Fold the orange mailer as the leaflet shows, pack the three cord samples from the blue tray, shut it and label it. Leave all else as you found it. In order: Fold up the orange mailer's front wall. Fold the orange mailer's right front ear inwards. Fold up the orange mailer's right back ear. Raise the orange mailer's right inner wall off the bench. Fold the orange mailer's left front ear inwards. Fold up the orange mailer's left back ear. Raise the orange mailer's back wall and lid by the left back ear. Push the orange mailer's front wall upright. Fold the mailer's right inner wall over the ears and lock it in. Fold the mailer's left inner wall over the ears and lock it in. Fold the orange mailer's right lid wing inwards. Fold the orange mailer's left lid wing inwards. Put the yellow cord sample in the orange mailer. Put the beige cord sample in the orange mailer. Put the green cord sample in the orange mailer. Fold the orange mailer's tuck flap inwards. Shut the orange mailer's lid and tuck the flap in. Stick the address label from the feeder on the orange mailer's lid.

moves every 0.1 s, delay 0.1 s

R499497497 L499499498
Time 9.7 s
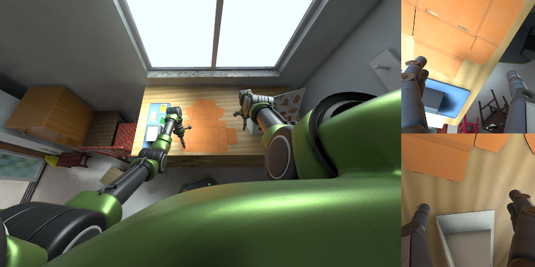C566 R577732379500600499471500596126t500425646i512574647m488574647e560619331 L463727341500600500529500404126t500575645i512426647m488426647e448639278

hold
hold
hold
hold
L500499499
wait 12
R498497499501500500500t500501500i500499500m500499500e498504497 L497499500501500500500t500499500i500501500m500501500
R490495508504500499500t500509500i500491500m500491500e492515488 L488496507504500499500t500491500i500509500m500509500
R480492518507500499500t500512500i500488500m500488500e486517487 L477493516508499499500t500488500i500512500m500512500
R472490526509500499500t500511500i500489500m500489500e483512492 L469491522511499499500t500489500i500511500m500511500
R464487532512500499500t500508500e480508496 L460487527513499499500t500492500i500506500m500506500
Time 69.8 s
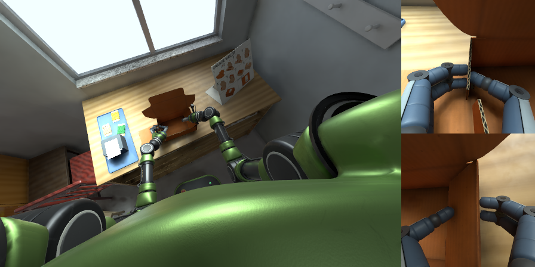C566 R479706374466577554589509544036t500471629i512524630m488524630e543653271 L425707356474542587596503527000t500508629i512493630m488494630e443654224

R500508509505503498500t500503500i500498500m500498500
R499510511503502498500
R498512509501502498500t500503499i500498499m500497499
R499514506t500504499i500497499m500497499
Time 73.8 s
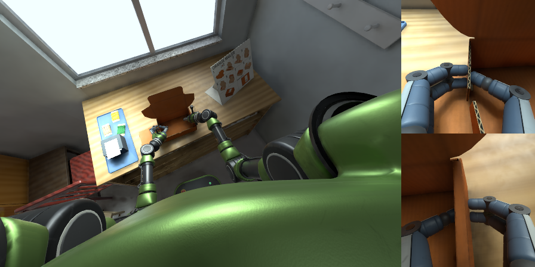C566 R480712379475575561592500538004t500486627i512507628m488507629e541653273 L425707355474541588596504527000t500509630i512492629m488494630e442654223

Rt500514492i500493496m500492496
Rm500492495
hold
Lt500495496i500504498
hold
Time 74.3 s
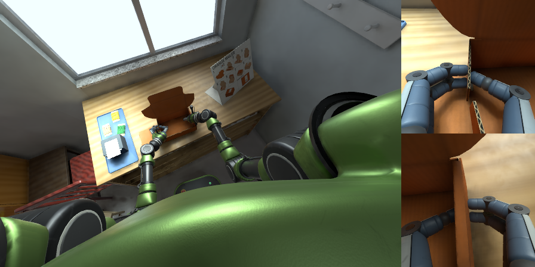C566 R480712379476576561592499538004t500486628i512507628m488507629e541653274 L425707356474541587596504527000t500509630i512492629m488494630e442654223

R497509498t500513492m500493496
R497510498506506497500t500511494i500495497m500494497
R497512498506507496500t500510495i500496498m500495498
R497514498t500509495m500496498
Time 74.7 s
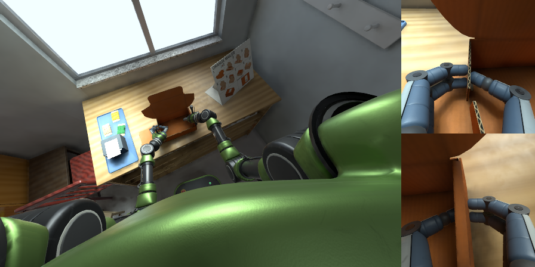C566 R480712380477576561593499537004t500486628i512507628m488507629e541653274 L425707356473541587596504527000t500509629i512492629m488494630e442654224

R497515498506507496500t500509495i500497498
hold
Rt500508496
Ri500497499m500497498
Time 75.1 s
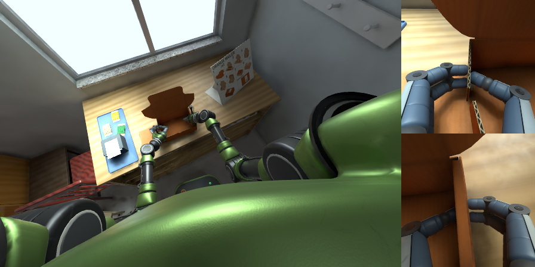C566 R480712380479576561593497536004t500485628i512507628m488507629e541653274 L425707356473541587596504527000t500509629i512492629m488494630e442654224

hold
hold
hold
R497514499
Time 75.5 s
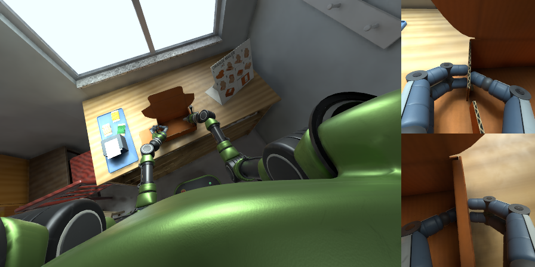C566 R480712380480576561594496535005t500486628i512507628m488507629e541653274 L425707356473541587596504528000t500509629i512492629m488494630e442654224

Rt500504498i500498499m500498499
Rt500501500i500499500m500499500 Lt500494497i500503499
Rt500499500i500501500m500501500
Rt500497500i500503500m500503500
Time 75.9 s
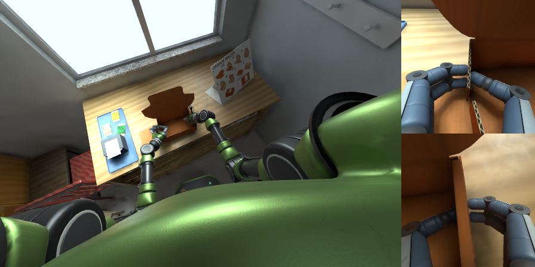C566 R480712380481576561594496534006t500485628i512507629m488508629e541653274 L425707356473541587596504528000t500509630i512492630m488494630e442654224

Rt500496500i500504500m500504500
Rt500493500i500511501m500511501
Rt500484501i500517501m500517501
Rt500488501i500518502m500517502
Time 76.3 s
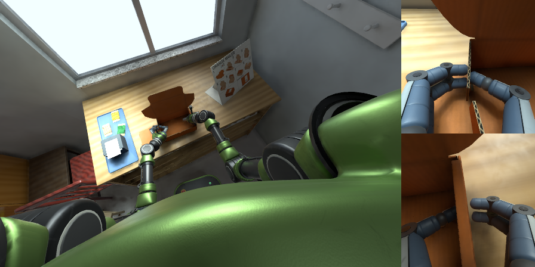C566 R480712380482576562594495534018t500479629i512514629m488514629e541653274 L425707356473541587596504528000t500509630i512492630m488493631e442654224

Rm500512501
Rt500498500m500507501
Ri500503500
hold
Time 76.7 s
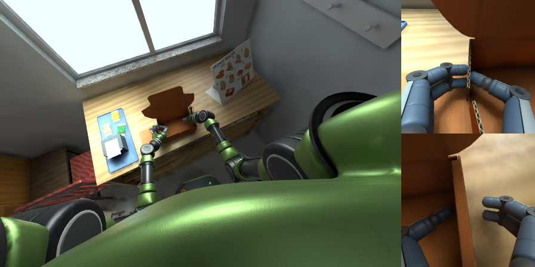C566 R480712380482576562594495533043t500469629i512529631m488529631e541653274 L425707356473541587596504528000t500509630i512492630m488493631e442654224

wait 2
R497509498505500501500
R497502498504497505500
R498492496503494508500
R500483492503494509500
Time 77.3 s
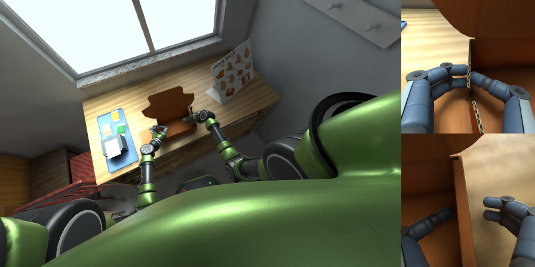C566 R480712379477576560593499536044t500469629i512530630m488530631e542653273 L425707355473541587596504528000t500509630i512492630m488493631e443654223

R502480490502495508500
R502484492
R501492495501498502500
hold
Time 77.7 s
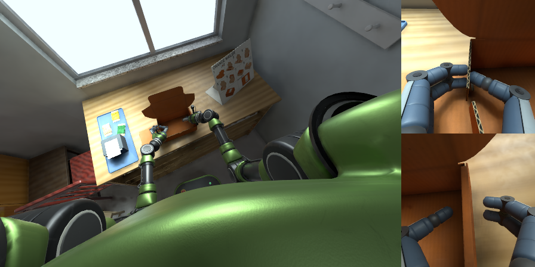C566 R480707376470574560591504541044t500469629i512530630m488530631e543654270 L425706355473541587596504528000t500509630i512492630m488493631e443654223

hold
hold
R504483491491497499500 Lt500497497i500502499m500502499
R506466481482494498500 L501501499t500499500i500501500m500501500
R503455470470493496500 L501498499t500501500i500499500m500499500
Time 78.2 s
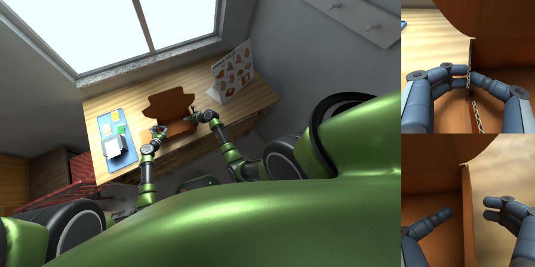C566 R481704375469576557590506542044t500469629i512530630m488530631e543653270 L425707355473541587596504527000t500509629i512492630m488493630e443654223

R497457463462493493500 L501495499t500503500i500497500m500497500
R489471463456495490500 L501495500t500504500i500496500m500496500
R485487467457497489500 L501492499t500507500i500492500m500491500
R486502477468498491500 L503478494t500514500i500485501m500485500
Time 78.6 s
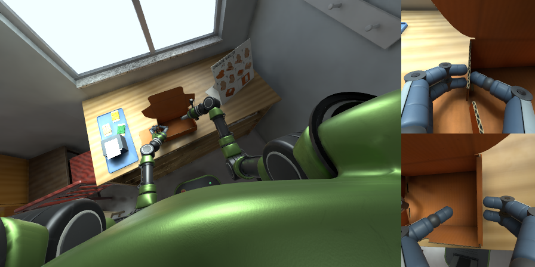C566 R479693363472594519588518543044t500469629i512530630m488530631e539651281 L426705355473539588596505527005t500512630i512489630m488490631e443654222

R491510486482499494500 L503460487t500518500i500479502m500483500
R496513493 L496449478t500516499i500484500m500483500
R499513496 L487448473499500499500
R500512499 L480467475489500492500i500496499
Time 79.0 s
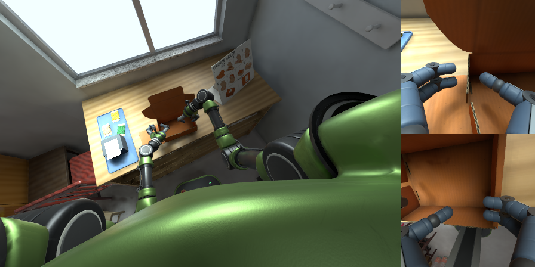C566 R477696357478598497589521540044t500469629i512530630m488530631e537650286 L426693350473538589596505527042t500530630i512470631m488472631e446653213

R500513500 L478488480478501485500t500502500
R500515500 L478505484469501479500
R500517500 L478513486464501476500
R499517500m500503503 L478514487462500476500
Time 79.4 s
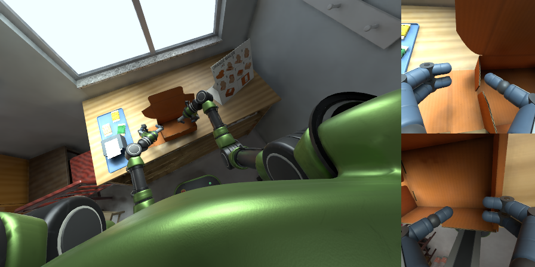C566 R476697359479598498589520540042t500469629i512529629m488527628e536650288 L420689345481557580597497525048t500533629i512468630m488468631e446653217

R499515499498500504500i500503502m500504504 L476517487462500476500
R500508499493499516500i500503503m500506506 L468523486461500478500
R502501500488498527500i500504504m500506507 L461532486460500480500
R503501500488498526500m500506507 L459539487462500483500
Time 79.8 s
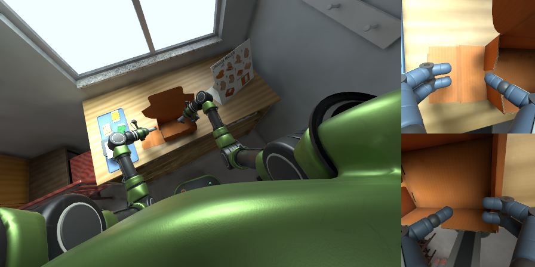C566 R476697359478597498589522540042t500469629i512528628m488527627e536650288 L412695340501587549594482530048t500533629i512468630m488468631e439654234

R502504500492498518500i500504504m500507507 L464542488467500486500
Rm500508507 L476531492478500491500
L488517495
Ri500505502m500509506
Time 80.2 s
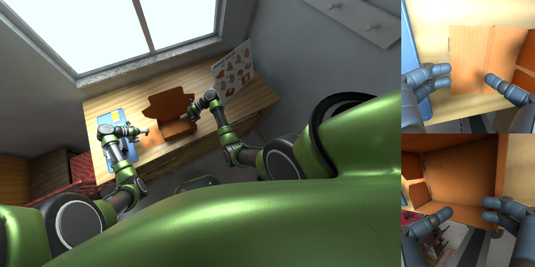C566 R477695359459591489582542538042t500469629i512528631m488527630e539649289 L400709334518598512590479537048t500533629i512468630m488468631e424650252

Ri500505502m500510506
L500500501
Ri500505501
Rm500511505 L500506502499500500500
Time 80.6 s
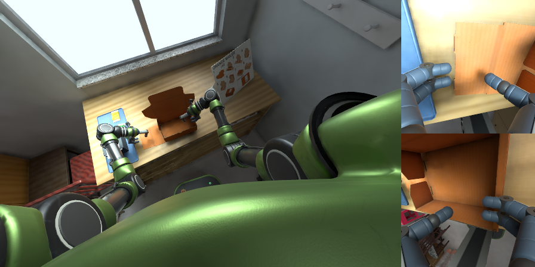C566 R477694359459590489582542538042t500469629i512529632m488527631e539649290 L400709334519598510590479538048t500533629i512468630m488468631e424650253

L501517502498500500500
Ri500505500m500512505 L503521502
L506516503
Rm500512505 L509507504499500500500
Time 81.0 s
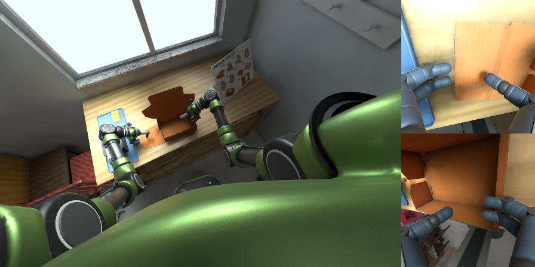C566 R477694359459590489582542538043t500469629i512530631m488528631e539649290 L400715334519598508590480538048t500533629i512468630m488468631e424649254

L511502505
Rm500513505 L510499505
L507496504
Rm500513505 L505491503501500498500
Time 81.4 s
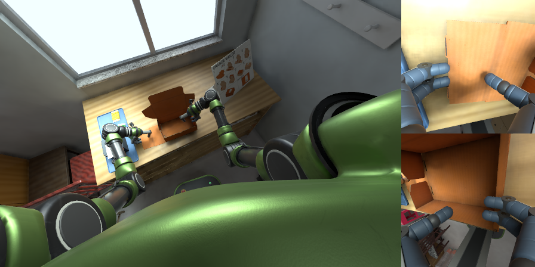C566 R477694359459590489582542538044t500469629i512531631m488528631e539649290 L403714336518598508590480539051t500533629i512464631m488465631e425649255

Rm500513505 L504485502501500497500i500504499m500504499
Ri500502501 L506478503502500494500i500506499m500506499
Rm500513505 L508473504503500492500i500507499m500507499
L514470506505500488500i500508499m500508499
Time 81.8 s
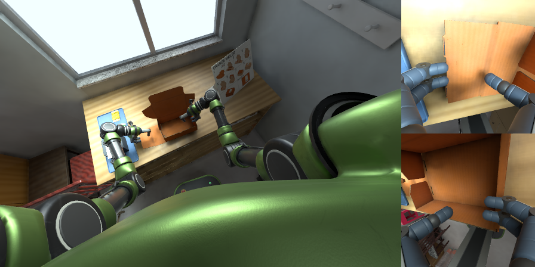C566 R477694359459590489582542538044t500469629i512532631m488529631e539649290 L404708336523597510589475538053t500533629i512463631m488463631e425649254

Ri500501500 L520469508507500485500i500509498m500509498
L527470511508500482500
L534474514509500480500i500510498m500510498
Ri500500501 L528479512506501484500i500508500m500508500
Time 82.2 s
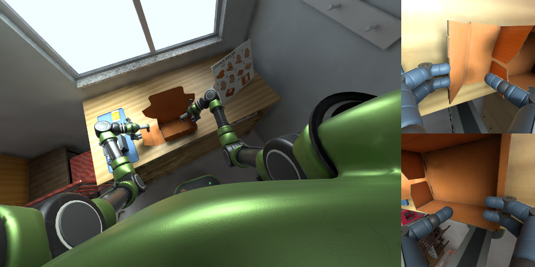C566 R477694359459590489582542538045t500469629i512532631m488529631e539649290 L409698339537592517584460536048t500533629i512468629m488468629e424649254

Ri500499500 L509482504503501492500i500504501
Rm500514504 L488488495500500500500i500499501m500499501
L475499490498500504500i500495501m500495501
L470510487497500505500
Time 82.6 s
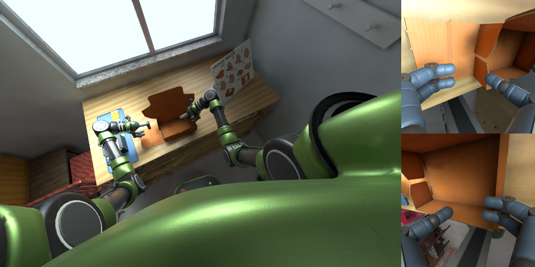C566 R477694359459590489582542538043t500469629i512531631m488528631e539649289 L410693339544588519581452535044t500533629i512472630m488472630e423649253

Ri500500501m500515505 L469516487497500505500i500496501m500496501
Rm500515505 L473523489498500505500
Rm500515505 L480533492498500505500
L488534495
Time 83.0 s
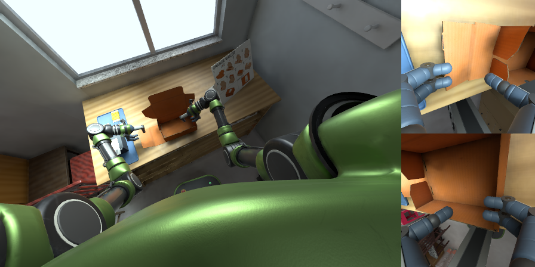C566 R477694359459590489582542538044t500469629i512531631m488529631e539649290 L401700335539591517583458536047t500533629i512469631m488469631e420648254

Ri500499500 L495524498
Rm500516505
hold
hold
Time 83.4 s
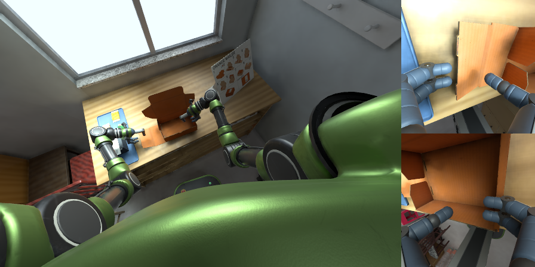C566 R477694359459590489582542538044t500469629i512530631m488529631e539649289 L400706334537591516584459536047t500533629i512469631m488469631e419648255

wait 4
L501501502
hold
Rm500516505
L500500501
hold
hold
Ri500500499 L500511500
L501521501
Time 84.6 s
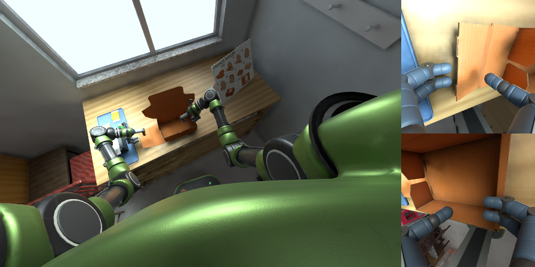C566 R477694359459590488582542538044t500469629i512530631m488529631e539649290 L400706335537591516584459536047t500533629i512469631m488469631e419648255

L507521503
Ri500501500 L514514506
Rm500517505 L522505510501500499500
Rm500517506 L528498512502500497500
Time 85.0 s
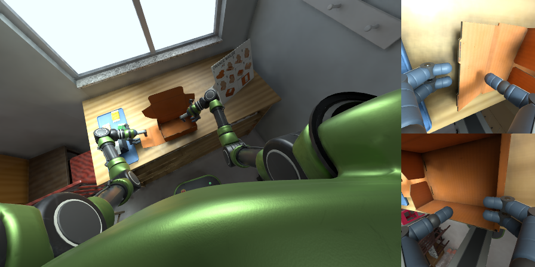C566 R477694359459590488582542538044t500469629i512530630m488529631e539649290 L402712335538591516584459536047t500533629i512469631m488469631e420648256

L529484513503500494500
L529471513504500492500
L530460512505500494500
L533455512507500498500
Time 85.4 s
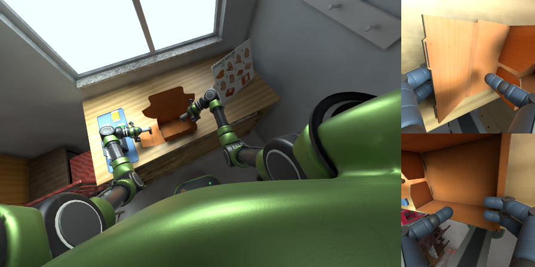C566 R477694359459590488582542538044t500469629i512530630m488530631e539649290 L411707340543588519581453535048t500533629i512468631m488468631e423649254

L541455514508500501500
L550460516508500502500
L556471519508500503500
Rm500515505 L558481520509500503500i500501499
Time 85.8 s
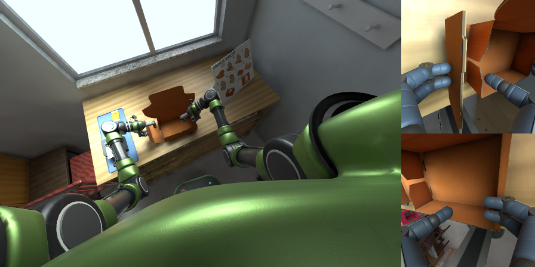C566 R477694359459591488582542538044t500469629i512530630m488530631e539649290 L425692344542587527582451531049t500533629i512467631m488467631e431651249

L553494518509500503500
L543502514509500503500
L518501505508500501500m500501500
L495496496508501499500
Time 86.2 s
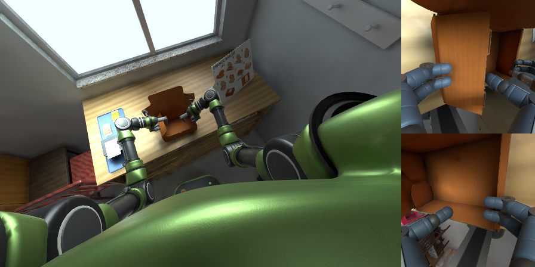C566 R477694359459590488582542538044t500469629i512530630m488529631e539649290 L441689350538586535584452526048t500533629i512468630m488467630e435653245

L478491489508501498500
L468489486508501498500i500500501m500501501
L456487482511501498500
L445486479513502498500
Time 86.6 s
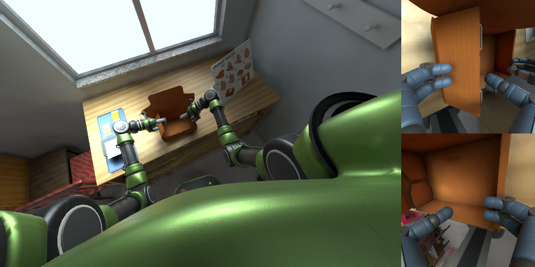C566 R477694359459590488582542538044t500469629i512530630m488529631e539649290 L434686346540581542583448520048t500533629i512468630m488468631e435653242

L436491476515503499500
L434497476514503500500
L442506483512502500500m500499500
L452512491510502500500
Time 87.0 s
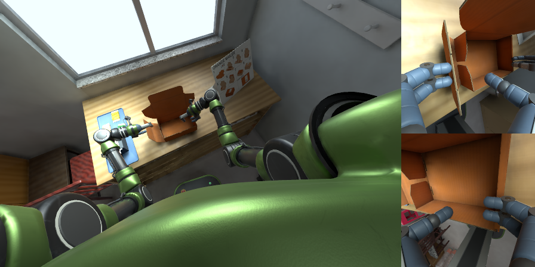C566 R477694359459590488582542538044t500469629i512530630m488529631e539649290 L417683340543574552583445510048t500533629i512468631m488469631e432653242

L460515498508502501500
L465518501507502501500
L477527502505502500500
L491535504504502498500
